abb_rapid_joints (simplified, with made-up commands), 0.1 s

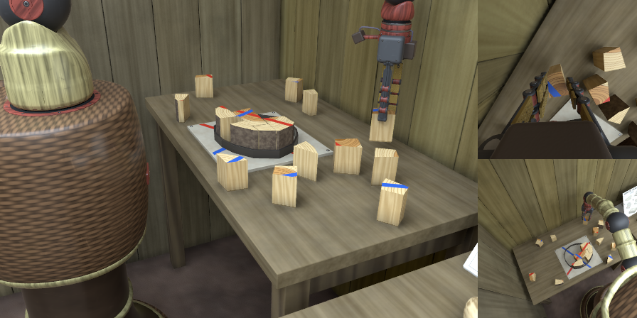R joints -2 43 24 60 0 53 39, 772 28 124, 1 0 -100, -61 -80 -1, 36. Torso joints 194. Base. Camera 258 -904 497, 15 88 -44, 98 -17 -1
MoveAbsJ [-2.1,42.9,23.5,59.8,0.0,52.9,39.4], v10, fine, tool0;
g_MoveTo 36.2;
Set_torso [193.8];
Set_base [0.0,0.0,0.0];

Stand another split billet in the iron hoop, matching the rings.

MoveAbsJ [-3.8,36.2,24.9,65.2,-0.2,53.3,36.2], v300, fine, tool0;
g_MoveTo 32.0;
Set_base [0.1,0.0,0.0];
